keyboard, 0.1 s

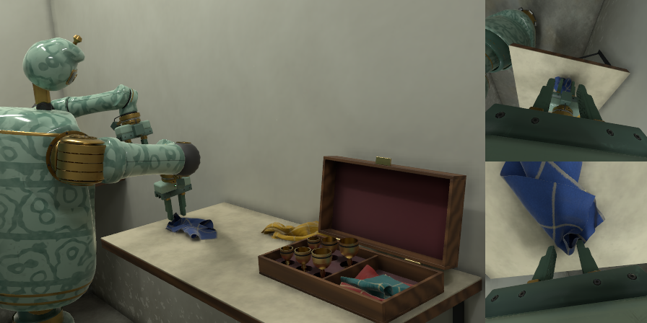R -258 550 1830, 1 99 13, -78 9 -62, 37. L -366 378 1915, 18 97 -17, 78 -4 62, 39. Base. Camera 586, -2 21 98, 100 8 0

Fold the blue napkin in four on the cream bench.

R> z5
